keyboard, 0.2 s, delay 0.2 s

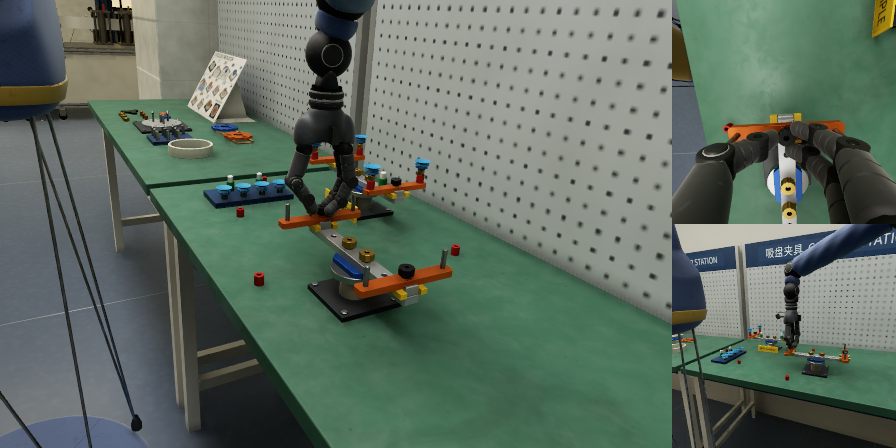R -8 316 866, 0 100 0, 91 0 41, 9, tips 0 -17 176, 15 17 178, -15 12 177. Base. Camera 446, 2 38 92, 100 -6 0

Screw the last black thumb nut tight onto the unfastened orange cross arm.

> d1 s1 q7 z3 thumb 0 -8 2 index 0 8 2 middle 0 5 1
